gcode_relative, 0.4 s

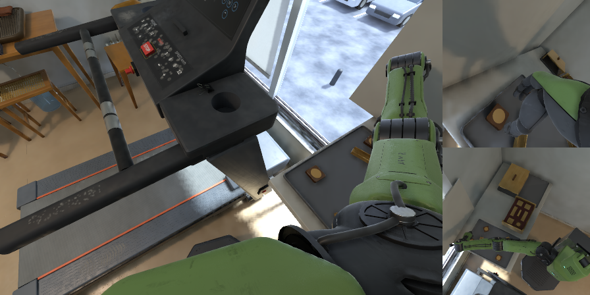R 354 -695 93, -2 8 -100, -85 -53 -2, 58, tips 14 10 124, 24 83 125, 7 84 125, -10 40 66. Base. Camera 117 -18 601, 52 -14 -84, -26 -97 0

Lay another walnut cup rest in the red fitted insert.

G91 G1 X-0.6 Y0.4 Z-39.5 A-3.4 B-0.8 C-2.2 S58.5
